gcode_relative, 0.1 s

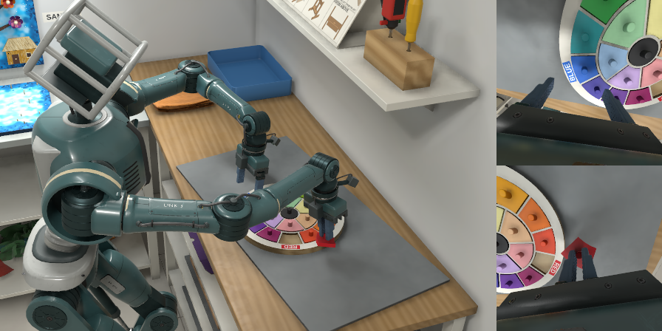R 614 -32 98, 11 0 -99, 61 -79 7, 11. L 425 206 82, -10 -5 -99, 43 -90 1, 91. Base. Camera 322 -1343 1179, 5 83 -55, 100 -6 1

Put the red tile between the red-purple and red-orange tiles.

T1 G91 G1 X-7.8 Y5.8 Z1.1 A1.0 B1.6 C8.9 S0.2
T2 G91 G1 X-2.4 Y20.7 Z1.3 A0.2 B-0.4 C0.0 S110.0
